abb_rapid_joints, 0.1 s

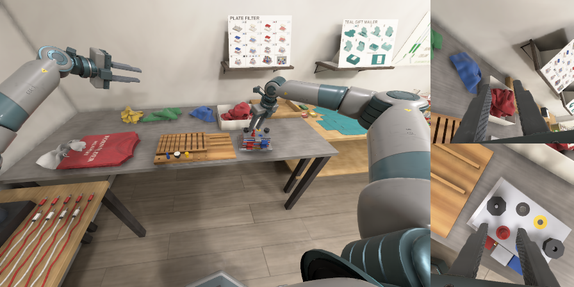R joints 97 59 -100 89 -92 72 22, 699 -444 146, 26 5 -96, 15 -99 -1, 44. L joints 88 28 -62 61 -77 48 -136, 906 91 416, 57 -74 -35, -3 -45 89, 34. Torso joints 677. Base. Head -18 41. Camera 137 -28 610, 72 -24 -66, -31 -95 0
T_ROB_R: MoveAbsJ [97.2,59.1,-99.8,88.9,-91.8,71.7,22.0], vmax, fine, tool0;
T_ROB_R: g_MoveTo 43.9;
T_ROB_L: MoveAbsJ [87.5,27.5,-61.6,61.1,-77.5,48.2,-135.8], vmax, fine, tool0;
T_ROB_L: g_MoveTo 34.3;
Set_torso [676.9];
Set_base [0.0,0.0,0.0];
Set_head [-18.3,40.8];

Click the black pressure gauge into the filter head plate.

T_ROB_R: MoveAbsJ [99.2,55.6,-99.6,91.6,-93.3,75.1,35.8], vmax, fine, tool0;
T_ROB_R: g_MoveTo 50.5;
T_ROB_L: MoveAbsJ [87.5,27.5,-61.5,60.9,-77.4,48.2,-136.0], vmax, fine, tool0;
Set_base [-0.1,0.0,0.0];
